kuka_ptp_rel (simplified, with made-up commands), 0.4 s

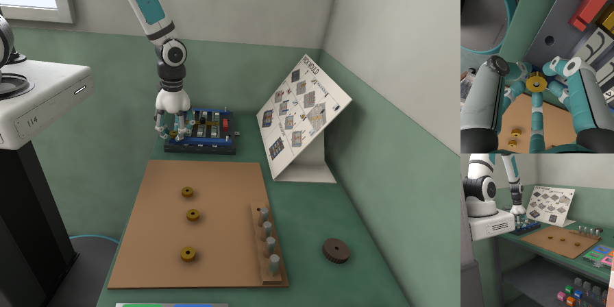R joints -33 25 130 0 26 49, 392 214 58, 0 0 -100, 96 -27 0, 36, tips 0 -26 146, 25 -8 146, 15 21 146, -15 21 146, -25 -8 146. Torso joints 707. Base. Camera 601 -517 502, -3 83 -56, 99 9 8

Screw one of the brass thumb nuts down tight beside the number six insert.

PTP_REL {A1 0.07, A2 -0.09, A3 0.14, A4 -0.15, A5 -0.13, A6 -45.23}
GRIP(36.5)
